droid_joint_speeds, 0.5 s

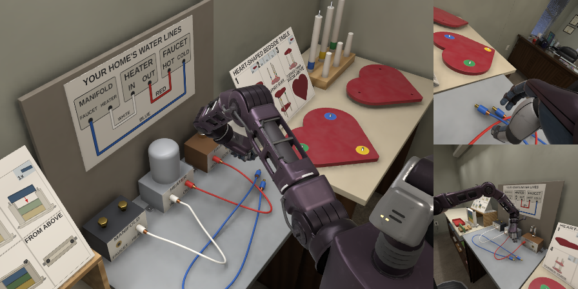R joints -4 114 -80 71 134 -70 162, -3 -642 120, -17 -18 -97, -82 57 3, 34, tips 12 16 104, 20 62 105, 5 62 105, -8 34 55, -18 32 50. Torso joints 589. Base. Camera 493 279 1056, -31 -70 -65, -92 40 0

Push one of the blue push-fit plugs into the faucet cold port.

[0.07, -0.10, -0.22, 0.15, 0.17, 0.29, 0.13, 0.58, 0.000, 0.000, 0.000, 0.000, 0.000, 0.000, 0.000, 0.000, 0.000, 0.000, 0.000, 0.000, 0.000, 0.000, 0.000, 0.000, 0.000, 0.000, 0.000]
